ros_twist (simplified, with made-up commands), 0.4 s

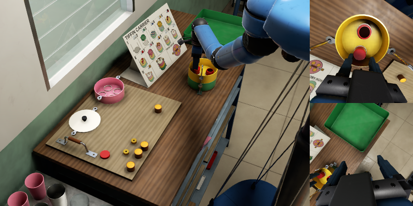R 548 -387 1149, 40 -15 -91, -34 -94 0, 94. L 593 -42 975, 0 0 -100, -64 77 0, 50. Base. Camera -475 1077 2122, 57 -46 -68, -62 -78 0

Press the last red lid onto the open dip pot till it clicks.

right_twist: {linear: {x: 0.000, y: 0.000, z: 0.000}, angular: {x: 0.00, y: 0.00, z: 0.00}}
right_gripper: {position: 0.094}
left_twist: {linear: {x: -0.032, y: 0.150, z: 0.029}, angular: {x: 0.00, y: -0.01, z: 0.08}}
left_gripper: {position: 0.050}
cmd_vel: {linear: {x: 0.000, y: 0.000}, angular: {z: 0.000}}
